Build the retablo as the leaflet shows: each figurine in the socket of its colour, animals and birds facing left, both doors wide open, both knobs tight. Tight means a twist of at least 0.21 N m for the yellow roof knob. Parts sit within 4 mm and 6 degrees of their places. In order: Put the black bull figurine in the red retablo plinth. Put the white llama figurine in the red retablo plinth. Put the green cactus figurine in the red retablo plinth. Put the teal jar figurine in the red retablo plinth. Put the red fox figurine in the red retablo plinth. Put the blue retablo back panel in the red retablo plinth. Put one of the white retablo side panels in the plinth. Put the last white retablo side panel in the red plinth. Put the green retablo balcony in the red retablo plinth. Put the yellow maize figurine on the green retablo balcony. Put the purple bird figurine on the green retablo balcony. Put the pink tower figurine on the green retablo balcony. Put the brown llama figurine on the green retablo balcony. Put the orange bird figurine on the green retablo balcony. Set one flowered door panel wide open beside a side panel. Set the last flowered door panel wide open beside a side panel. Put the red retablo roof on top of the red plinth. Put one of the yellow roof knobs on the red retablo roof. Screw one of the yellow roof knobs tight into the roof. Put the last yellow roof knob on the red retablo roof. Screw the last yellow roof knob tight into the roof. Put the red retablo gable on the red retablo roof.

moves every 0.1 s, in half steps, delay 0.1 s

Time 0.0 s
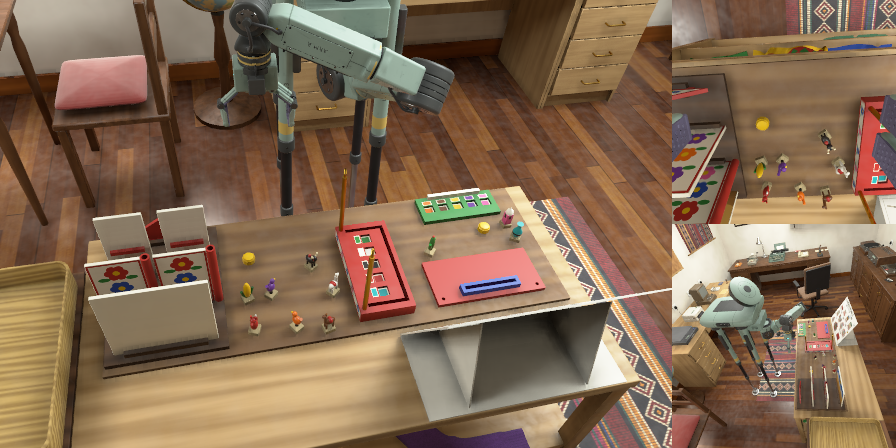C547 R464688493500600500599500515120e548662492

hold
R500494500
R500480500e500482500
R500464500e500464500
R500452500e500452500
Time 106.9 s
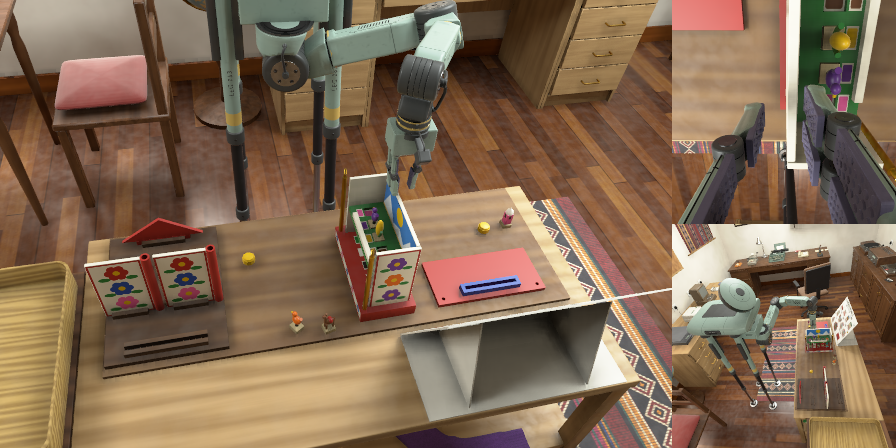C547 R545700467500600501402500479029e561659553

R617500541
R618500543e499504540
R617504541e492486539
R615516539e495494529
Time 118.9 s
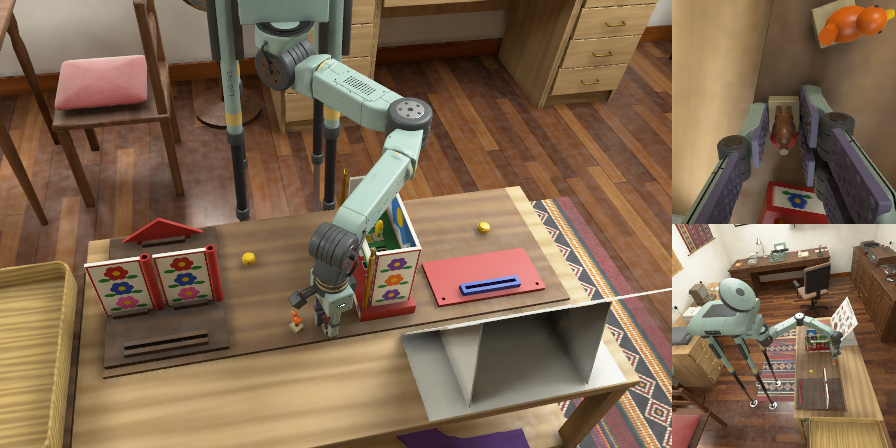C547 R505753413500600500456500590022e543688494

hold
hold
hold
R500484500
R500466500
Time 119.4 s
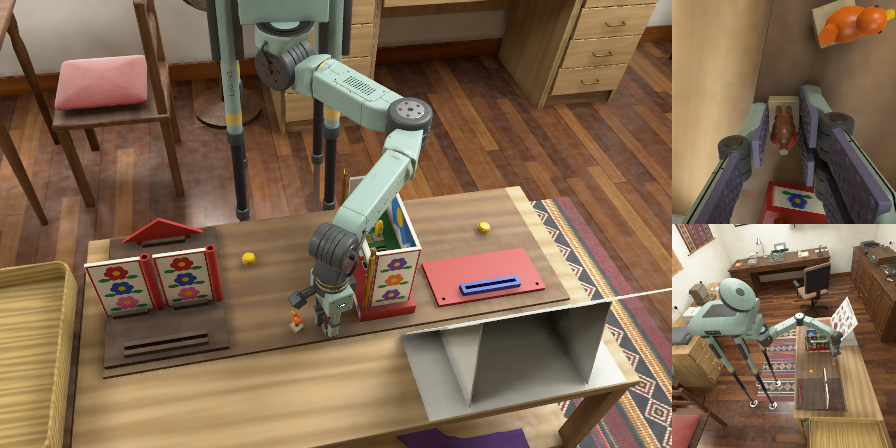C547 R505753413500600500456500590021e543688494

R500438500
R500416500
R503400501500504500500e499460504
R506394506501512502500e501458508
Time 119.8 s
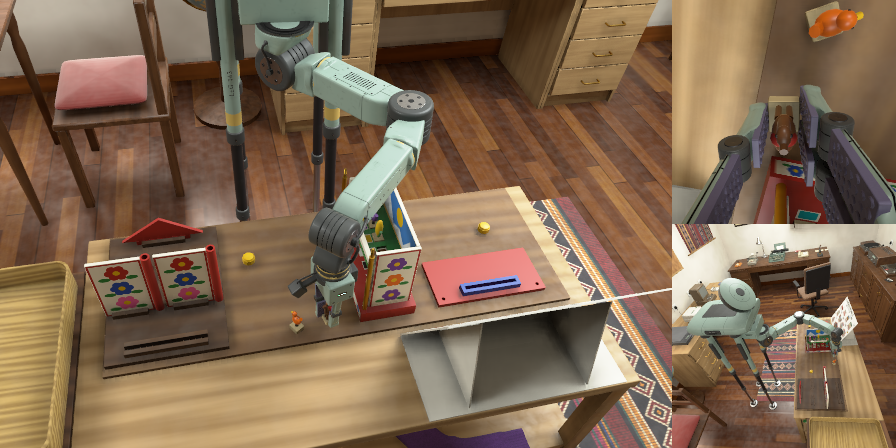C547 R505742413500600500456500590021e543682494

R517396520501532502500
R529400530502556499500
R539418542500576500500
R546442550500590500500e528462552
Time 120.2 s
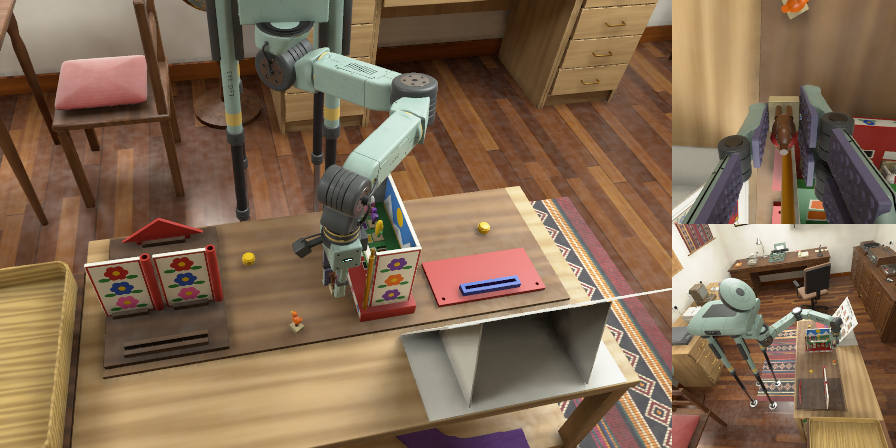C547 R508719417500600500477500597021e545672498

R552468554502598499500e533472561
R552488554502598499500e534494558
R550500553503596501500e531490559
R550502553503596501500e527488563
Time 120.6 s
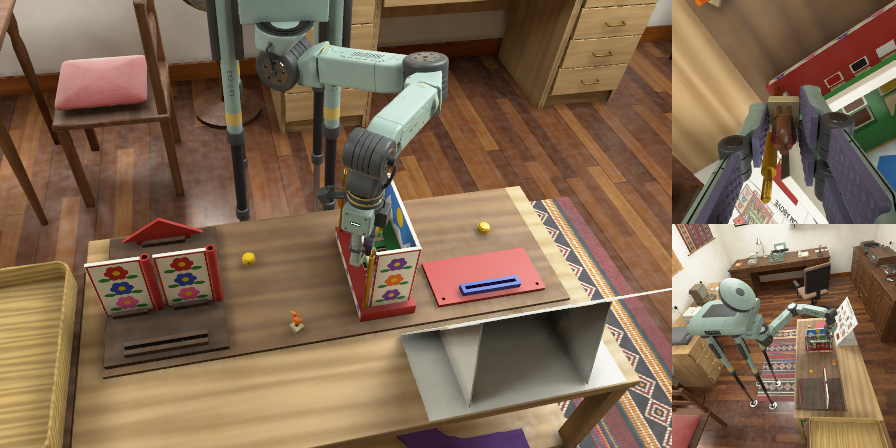C547 R518711427500600499543500590021e552668510

R550498553500596500500
R546504548500588500500
R536518538502570499500
R524532526502548499500
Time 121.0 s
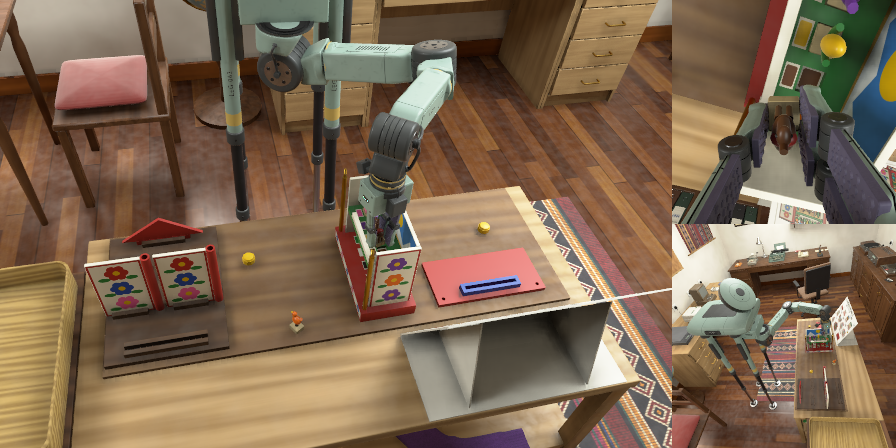C547 R528711438500600499590501543021e558668522

R513538513502526499500
R506536504
R501522502500502500500
hold
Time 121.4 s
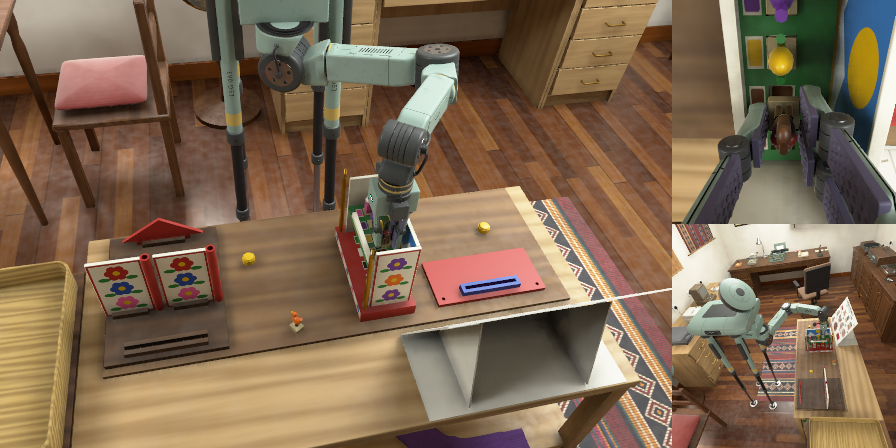C547 R532719442500600501598500522021e560673526

hold
hold
R499500498
R499504498
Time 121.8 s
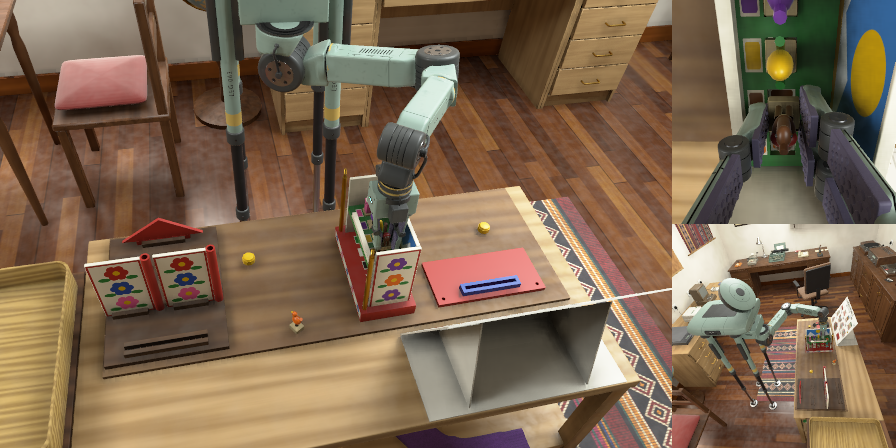C547 R532719442500600500598500522021e560674526

R497510499
R497512499500498500500
R497512499
R500512500
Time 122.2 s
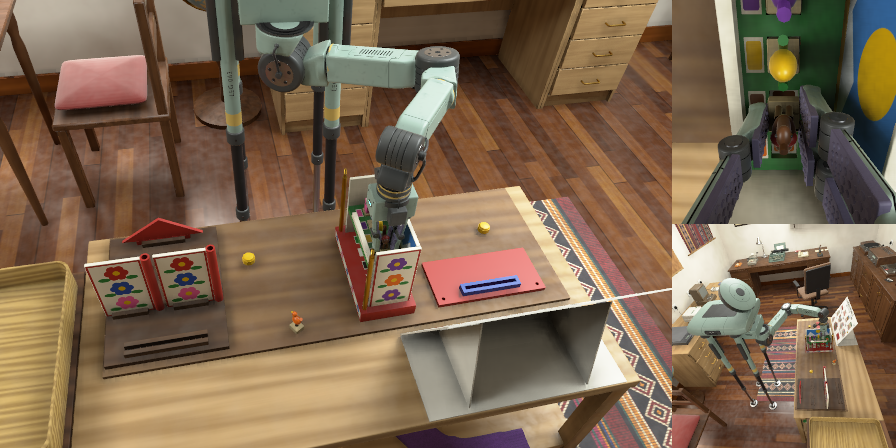C547 R531722442500600500597500522021e560674526

R500512500
R500510500
R500510500
R500512500
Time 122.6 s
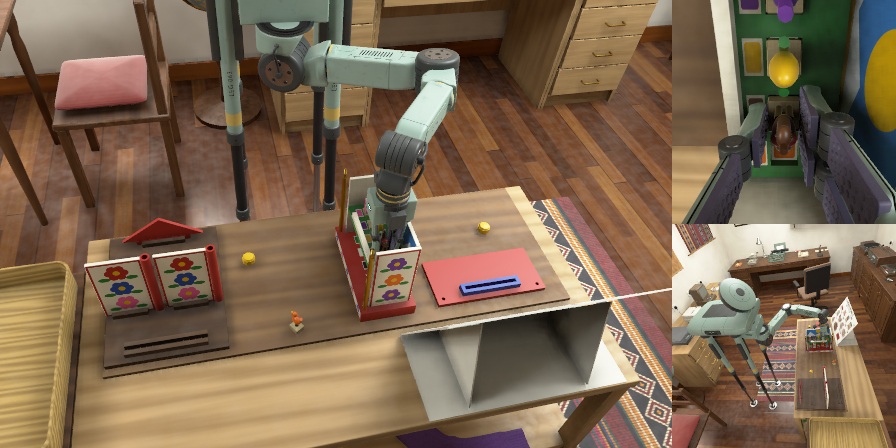C547 R531724442500600500597500522021e560675526

hold
hold
R500502500500500500514
R500496500500500500506
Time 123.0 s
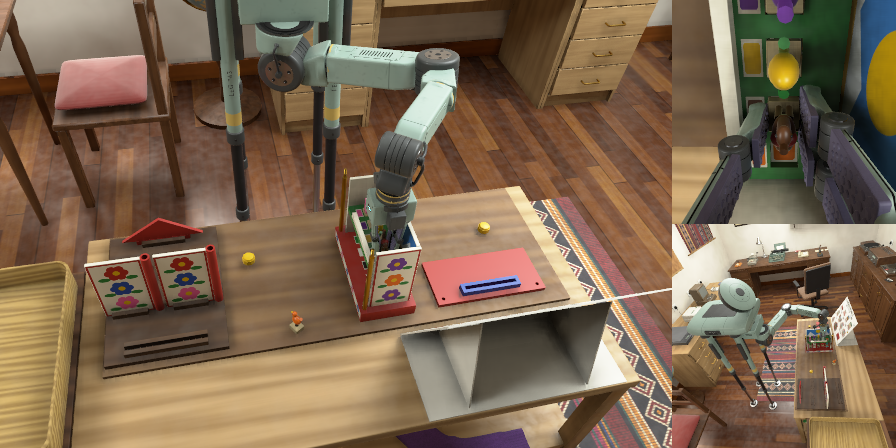C547 R531724442500600500597500522022e560676526

R500482500
R499464498
R499438498
R495422497500498500500e488446496
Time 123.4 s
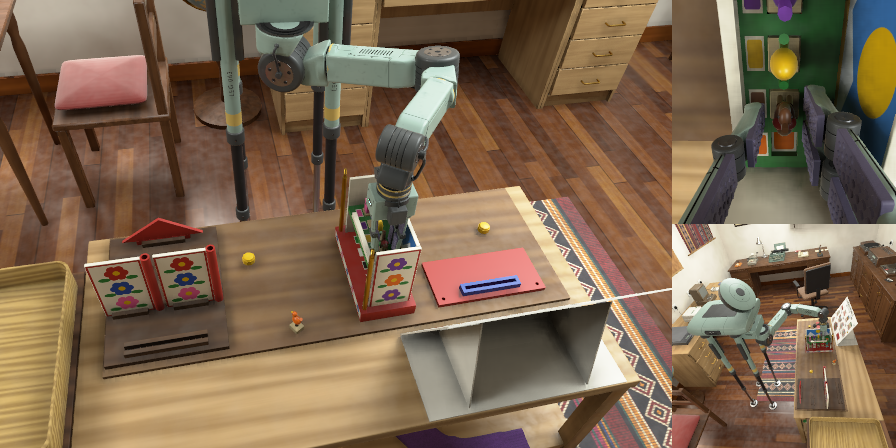C547 R531719441500600500597500522028e560674526

R479432488500492500500e479430488
R460456475500486500505
R432480455500476500500
R411498442500468500500
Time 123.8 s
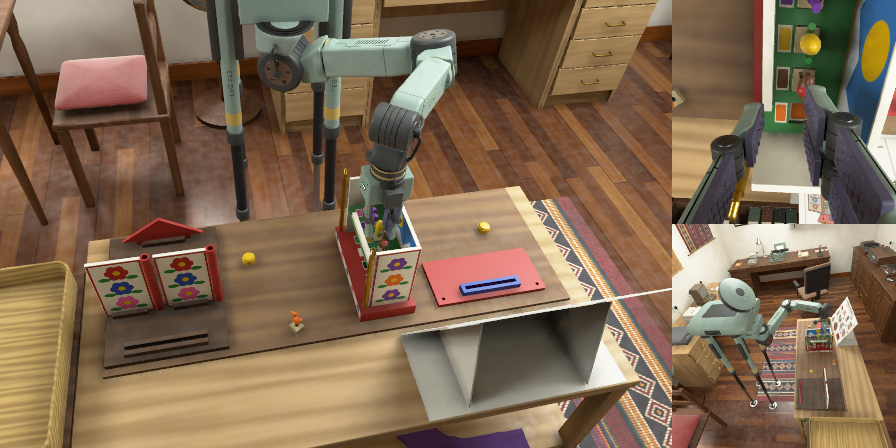C547 R526707438500600500596500530031e556663523

R398522435500464500500
R395544434500464500500
R400566435498464501500
R405586437498466501500
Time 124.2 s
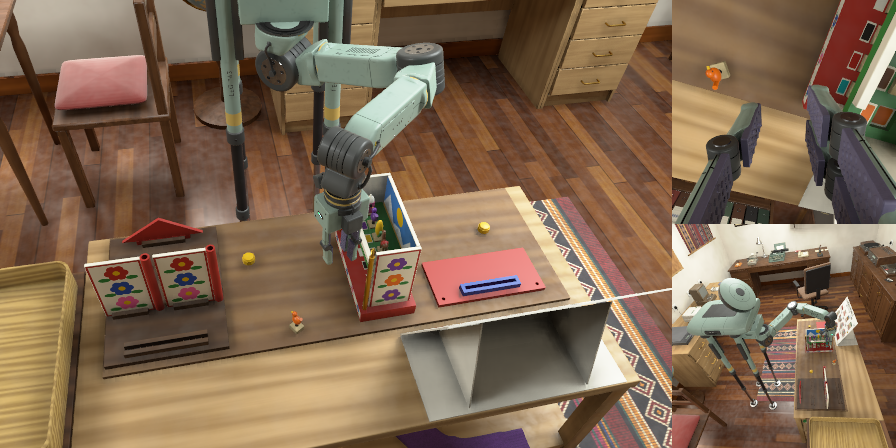C547 R504712424500600501585500553033e547661506

R419596447498472501500
R433598457498476501500
R459578474497486499500
R482552489498494501500
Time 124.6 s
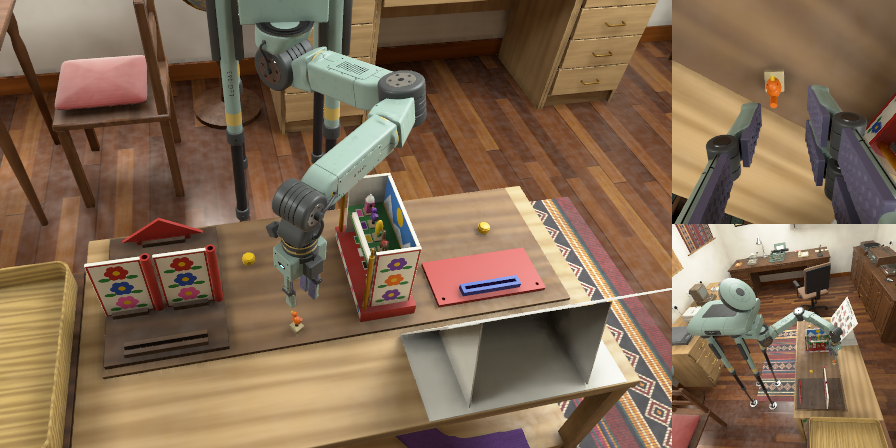C547 R488732414500600501573499569033e538669491

R497524497498498501500
hold
hold
hold
R500524500
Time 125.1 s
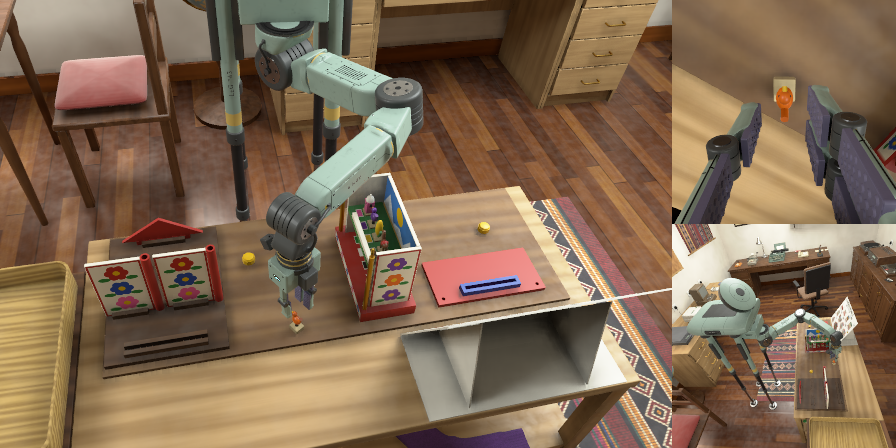C547 R487736413500600500572500570033e537672489

R500548500
R500562500
R502558499500502500500
R500548500
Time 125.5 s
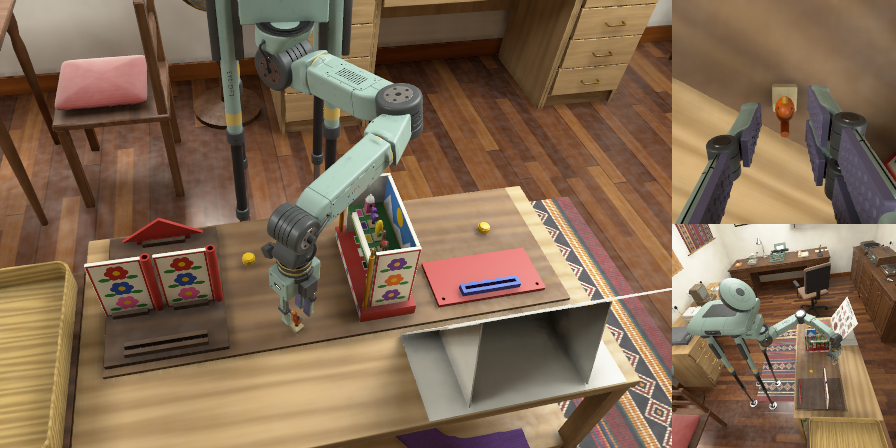C547 R487744413500600500572500570033e537676488

R500534500
R500522500
R500512500
hold
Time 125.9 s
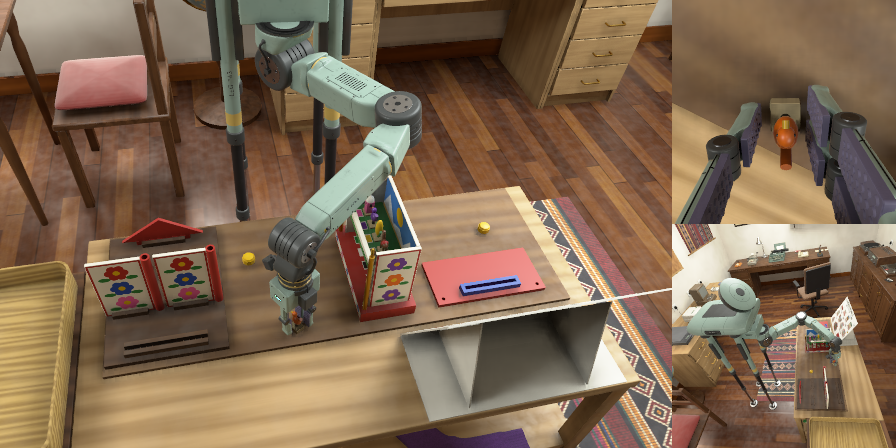C547 R487752413500600500572500569033e537680488

hold
R500500500500500500468
hold
hold
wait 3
